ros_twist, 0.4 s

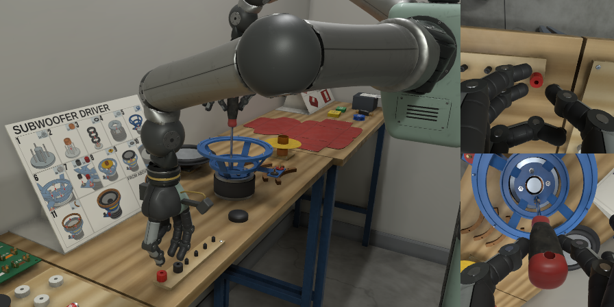R 543 -25 1106, 7 -2 -100, 73 68 4, 26, tips 0 -16 145, 23 81 143, 0 28 149, -23 81 144. L 431 465 922, -1 0 -100, 1 100 0, 18, tips 0 18 145, 23 -15 147, 0 -17 146, -23 20 108. Base. Camera -15 1076 1380, 43 -84 -32, -88 -47 3

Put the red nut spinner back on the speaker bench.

right_twist: {linear: {x: -0.002, y: 0.000, z: 0.000}, angular: {x: 0.02, y: 0.01, z: 0.00}}
right_gripper: {position: 0.012}
right_thumb: {thumb_x: 0.000, thumb_y: 0.000, thumb_z: 0.000}
right_index: {index_x: 0.000, index_y: -0.003, index_z: 0.000}
right_middle: {middle_x: 0.000, middle_y: 0.000, middle_z: 0.000}
right_ring: {ring_x: 0.000, ring_y: 0.000, ring_z: 0.000}
left_twist: {linear: {x: 0.000, y: 0.000, z: 0.000}, angular: {x: 0.00, y: 0.00, z: 0.00}}
left_gripper: {position: 0.029}
left_thumb: {thumb_x: 0.000, thumb_y: 0.020, thumb_z: 0.008}
left_index: {index_x: 0.000, index_y: -0.031, index_z: 0.008}
left_middle: {middle_x: 0.000, middle_y: -0.022, middle_z: 0.008}
left_ring: {ring_x: 0.000, ring_y: -0.020, ring_z: 0.041}
cmd_vel: {linear: {x: 0.000, y: 0.000}, angular: {z: 0.000}}
